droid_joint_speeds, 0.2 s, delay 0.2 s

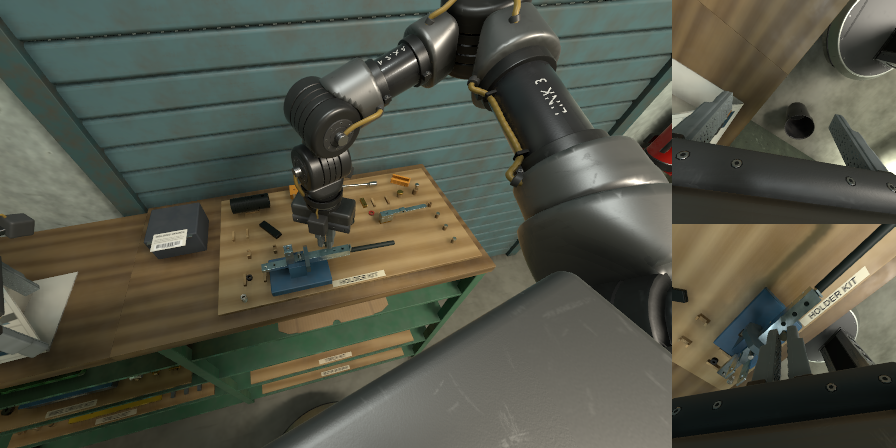R joints 109 24 -114 122 -68 6 -131, 440 -173 122, 0 -1 -100, -68 -73 0, 9. L joints 126 40 -127 118 -67 18 -94, 469 303 191, 0 0 -100, -97 -23 0, 110. Torso joints 752. Base. Head -27 50. Camera 119 -35 594, 57 -29 -76, -45 -89 0

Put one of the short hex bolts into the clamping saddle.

[-0.01, 0.03, 0.00, 0.01, 0.01, -0.01, -0.02, 1.00, 0.00, -0.01, 0.00, -0.01, 0.00, 0.00, 0.01, 0.00, 0.000, 0.000, 0.000, 0.00, 0.00, 0.00]
